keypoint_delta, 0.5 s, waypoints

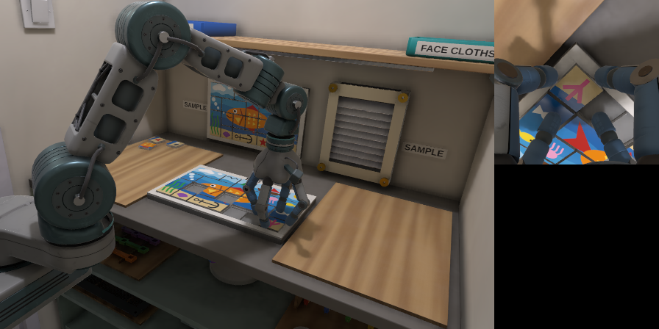R 84 407 725, 0 100 0, -88 0 48, 61, tips 0 -40 158, 40 0 158, 0 39 158, -40 0 157. Base. Camera 455, 2 37 93, 100 -6 0

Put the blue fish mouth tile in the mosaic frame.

R434480526590499454413500546t500450500i552500500m500552500r449500500 B500500500
